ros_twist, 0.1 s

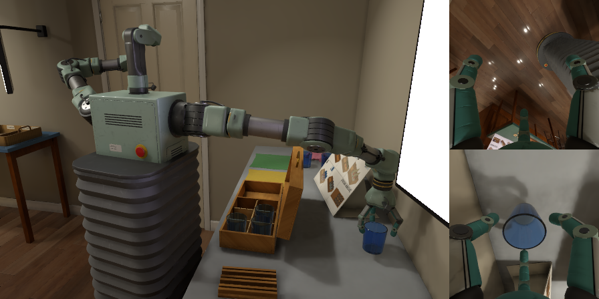R 254 -783 92, 0 0 -100, 34 94 0, 93, tips 0 -55 146, 47 27 147, -47 27 147. L 396 310 407, 0 0 -100, 0 -100 0, 142, tips 0 82 147, 71 -41 147, -71 -41 147. Base. Camera -816 -674 670, 88 38 -29, 39 -92 -1

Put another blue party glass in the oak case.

right_twist: {linear: {x: 0.000, y: -0.002, z: -0.015}, angular: {x: 0.00, y: 0.00, z: 0.00}}
right_gripper: {position: 0.094}
right_thumb: {thumb_x: 0.000, thumb_y: 0.000, thumb_z: 0.000}
right_index: {index_x: 0.000, index_y: 0.000, index_z: 0.000}
right_middle: {middle_x: 0.000, middle_y: 0.000, middle_z: 0.000}
left_twist: {linear: {x: 0.000, y: 0.000, z: 0.000}, angular: {x: 0.00, y: 0.00, z: 0.00}}
left_gripper: {position: 0.142}
left_thumb: {thumb_x: 0.000, thumb_y: 0.000, thumb_z: 0.000}
left_index: {index_x: 0.000, index_y: 0.000, index_z: 0.000}
left_middle: {middle_x: 0.000, middle_y: 0.000, middle_z: 0.000}
cmd_vel: {linear: {x: 0.000, y: 0.000}, angular: {z: 0.00}}
